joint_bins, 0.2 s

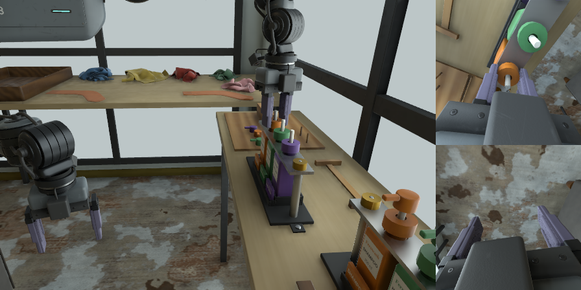R joints 7 -5 -37 91 0 -99 38, 391 24 750, 0 0 -100, 0 -100 0, 94. L joints 132 13 141 114 22 18 151, 373 498 940, 0 0 -100, -2 -100 0, 35. Torso joints 421. Base. Camera 938 128 1163, -85 34 -40, 37 93 1

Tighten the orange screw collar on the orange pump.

128 128 128 127 128 129 128 255 103 103 102 125 174 120 61 79 129 128 128 128
